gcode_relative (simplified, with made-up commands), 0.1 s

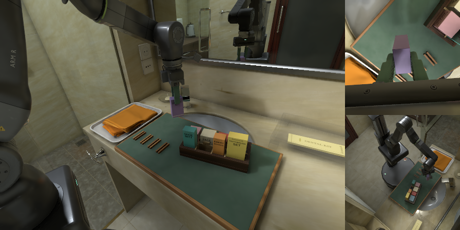R 587 34 177, 0 0 -100, -40 -92 -1, 27. Camera 252 -449 463, 46 72 -52, 80 -59 -10

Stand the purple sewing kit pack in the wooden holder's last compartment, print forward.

G91 G1 X-3.5 Y-24.3 Z10.0 A-0.1 B0.3 C-5.2 S25.3
